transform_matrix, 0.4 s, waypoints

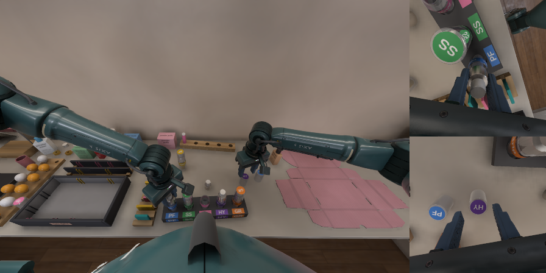R 439 -174 925, 1 0 -100, -32 95 0, 48. L 325 120 940, 1 1 -100, -79 61 0, 28. Base. Head 0 41. Camera 113 0 1408, 75 0 -66, 0 -100 0
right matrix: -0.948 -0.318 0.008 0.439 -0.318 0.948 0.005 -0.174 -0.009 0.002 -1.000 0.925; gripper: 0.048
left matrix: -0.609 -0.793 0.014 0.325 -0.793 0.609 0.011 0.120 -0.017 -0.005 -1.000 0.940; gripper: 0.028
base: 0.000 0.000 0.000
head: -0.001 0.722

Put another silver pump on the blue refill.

right matrix: -0.947 -0.321 0.008 0.440 -0.321 0.947 0.007 -0.174 -0.010 0.004 -1.000 0.925
left matrix: -0.997 -0.073 0.006 0.325 -0.073 0.997 0.011 0.119 -0.007 0.010 -1.000 0.936; gripper: 0.022
